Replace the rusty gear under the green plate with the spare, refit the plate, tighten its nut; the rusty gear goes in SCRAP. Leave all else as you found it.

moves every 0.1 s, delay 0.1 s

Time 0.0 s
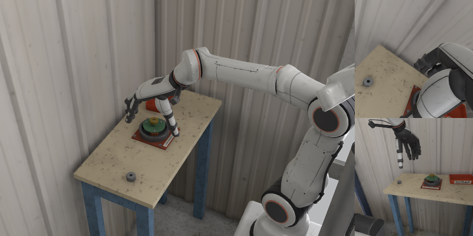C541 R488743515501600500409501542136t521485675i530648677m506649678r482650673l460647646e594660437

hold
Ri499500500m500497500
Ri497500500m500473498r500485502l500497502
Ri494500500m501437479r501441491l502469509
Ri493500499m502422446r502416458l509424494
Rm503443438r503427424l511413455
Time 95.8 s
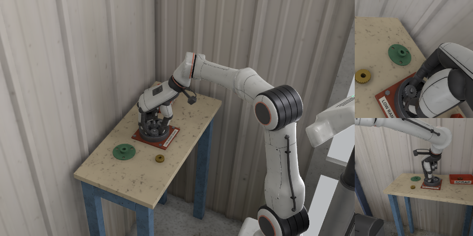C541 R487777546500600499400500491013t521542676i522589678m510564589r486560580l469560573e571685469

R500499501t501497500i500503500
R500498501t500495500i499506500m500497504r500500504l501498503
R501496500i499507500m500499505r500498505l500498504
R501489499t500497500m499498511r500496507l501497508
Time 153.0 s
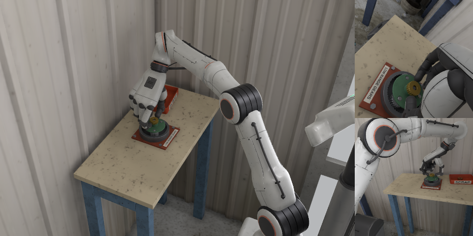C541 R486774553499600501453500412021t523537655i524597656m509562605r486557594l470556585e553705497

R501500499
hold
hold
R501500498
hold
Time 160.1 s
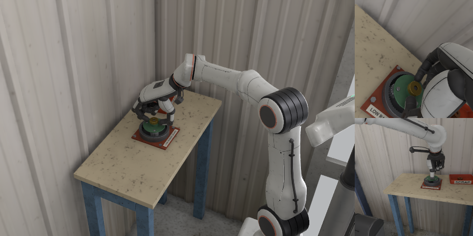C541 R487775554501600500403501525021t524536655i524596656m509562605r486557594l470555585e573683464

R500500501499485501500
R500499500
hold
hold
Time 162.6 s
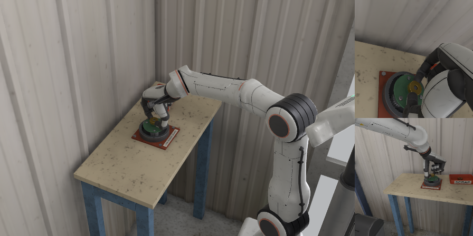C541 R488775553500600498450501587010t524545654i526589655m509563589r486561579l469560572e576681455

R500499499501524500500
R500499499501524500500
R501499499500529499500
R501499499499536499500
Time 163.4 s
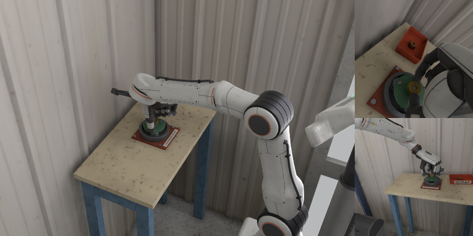C541 R488775553499600500541500591010t519545654i527589655m509564589r485561579l469560572e564684461

R500500498499530500500
R498499500499516499500t511521490
R498499501
hold
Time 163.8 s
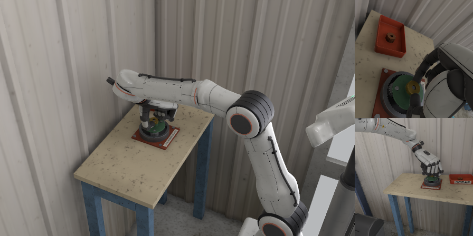C541 R489775552499600501571500571009t517546653i527588655m509564589r485561579l469560572e553689467

hold
Rt510515494i501488495
R498499501499500500500t503504499i500496499
R498499501499499500500t500499500i500501500
R499499501499497500500t500499500
R499500500499490500500t501498499i500501499
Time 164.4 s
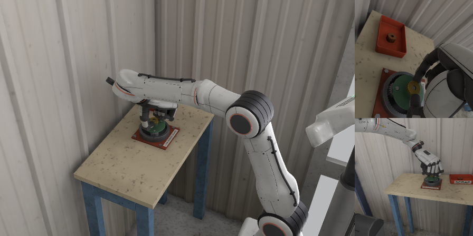C541 R488775552499600501569500572012t516544654i527590655m509564589r485561579l469560572e553689467

R500500500499480500500t501498500i500502500
R501500501499468500500t502493501i499505500m500499503r500499502l500499502
R501499501500461500500t505493502i498506501m500498509r500498506l500499504
R501499500501464500500t506495501m500497511r500498505l501498505
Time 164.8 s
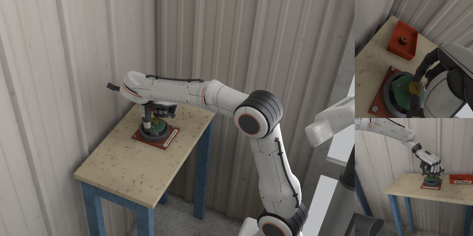C541 R488775553500600499538501592018t517539654i526593655m509564591r486560580l468559573e563685461

R501499499501473501500i498502501m500498510r500498509l502497508
R502499499500486501500m500500507r500499506l501498504
R501499499500495501500t501501499m500501505r500500505
Rt501501500r500500503l500500502
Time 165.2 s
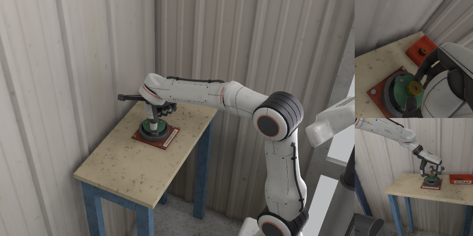C541 R488775553500600499507501600022t523536655i524597656m509561602r486558589l469556580e569683458

R501499500r500500503
Rt501503500i500497500r500499504l501499504
Rt501508500i501492500l501499503
Rt500502500i500499500r500499501
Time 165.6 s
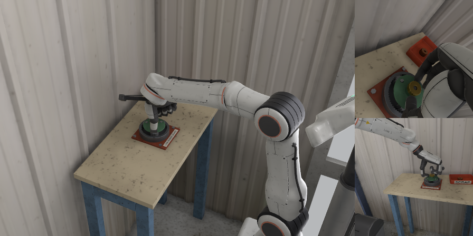C541 R488775553500600500506500600019t524538655i524595656m509562605r486558593l469556583e570683457

Rt501505498i501495498m500500498r500500498l501500499
Rt501512495i502488494m500500495r500500496l501501497
Rt503521491i504480490r500500496l501501496
Rt502520492i503481491m500500495r500500496l501501496
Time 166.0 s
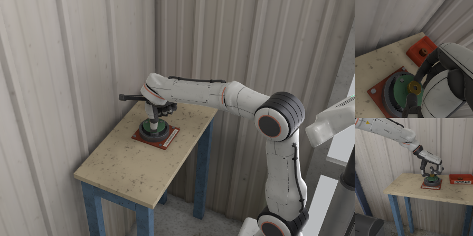C541 R488775553500600500506500600012t524543653i525590655m509562603r486557592l470556583e570683457

Rt503521491i504480491m500500496r500500496l501501496
R500499500500502500500t502521492m500500496r500500496
R501499500500511500500t502521491m500500496r500501496l500501497
R500499500500521500500m500500496r500501496l500501497
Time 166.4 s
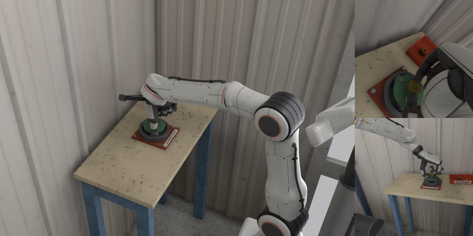C541 R488775553499600500509500600010t525545654i526589655m509562596r486557587l470557578e568683458

R500499499499533500500m500500496r500501496l500501497
R501499499499541500500m500500496r500501496l500501497
R501500499500537500500
R501500499500529500500t510521491m500501497r499502498l500501498
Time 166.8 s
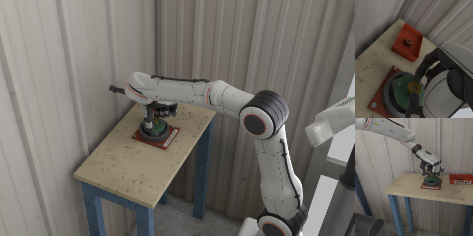C541 R488775553499600500550501587009t518545654i527589655m509562592r486558582l470558574e559686463

R499500500499516499500
hold
Rt512521490m500501499r500502498
hold
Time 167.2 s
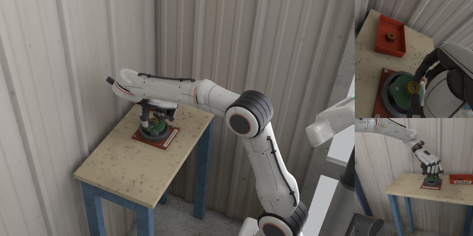C541 R488775552499600500571500571008t517546653i527588655m509563589r486560580l469559573e553690467

Rt510516493i501486494r500501499
R499499501t503505498i500495498r500499501
R499498501t500499500i501500500m500499501
Rt500499500i500501500
R499497500500501500500t501499500i500501500
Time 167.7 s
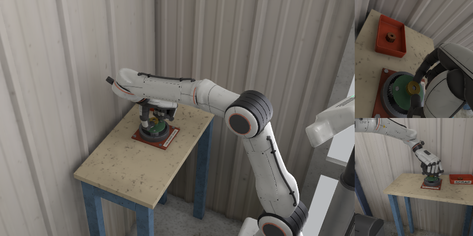C541 R488775552499600500571501571011t515544654i527589655m509563589r486560580l469559572e552690468

R500492500t502498500i500502500
R500486500t502494500i499505500m500500502r500499502l500499502
R501476499500499500500t505489501i498511500m500499508r500498506
R504469496500497500500t505491501i498508500m500499508r500499505l501497507
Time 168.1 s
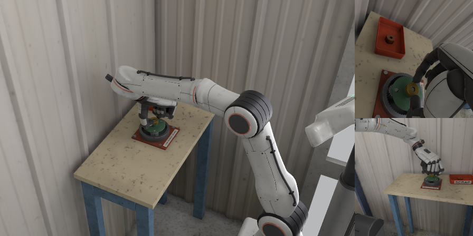C541 R488772553499600500571500570014t517542654i526592655m509563590r486560581l469559573e553690467

R510462490500491500500i498505501m500500509r500498509l501498505
R516459484500485500500t503499500m500500508r500499507
R521463479500480500500m500500507r500499507l501498504
R523471476500477500500r500500503l501498504
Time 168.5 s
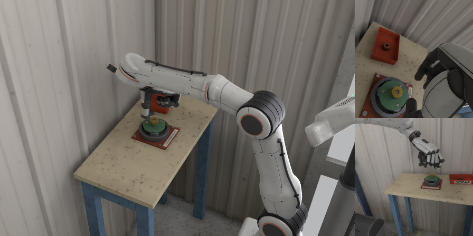C541 R492756549499600500561500579027t522533655i524600656m509562601r486557590l469556579e562685461

R520481480500481500500r500500502
R513489486500487500500l500500502
R507495493l500501502
hold
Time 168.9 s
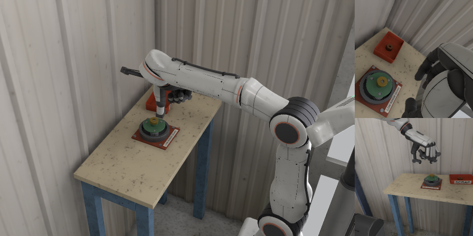C541 R500747540499600500536500593027t523533654i524600656m509562605r486557594l470554583e579681449

hold
hold
hold
R500500500500499500500
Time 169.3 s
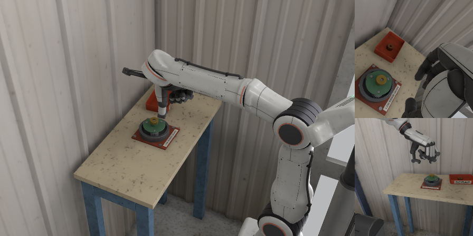C541 R500747540499600500536500593027t523533654i524600656m509562605r486557594l470555584e579681449

hold
R501499500500500500500
hold
hold
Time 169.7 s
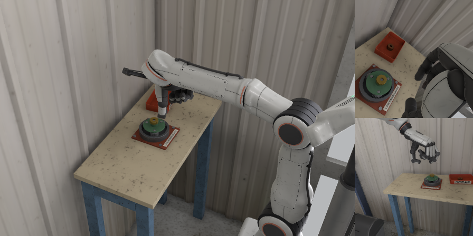C541 R500747540499600500535500594027t523533654i524600656m509562605r486557594l470555584e580681449

hold
hold
hold
hold
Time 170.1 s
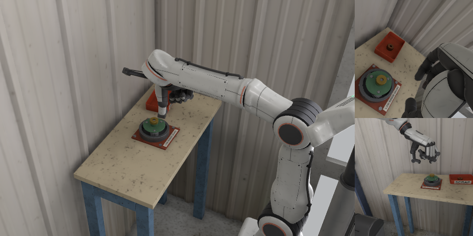C541 R500747540499600500535500594027t523533654i524600656m509562605r486557594l470555584e580681449

hold
hold
hold
hold
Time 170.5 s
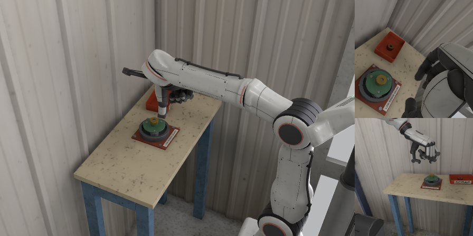C541 R500747540499600500535500594027t523533654i524600656m509562605r486557594l470555584e580681449

done
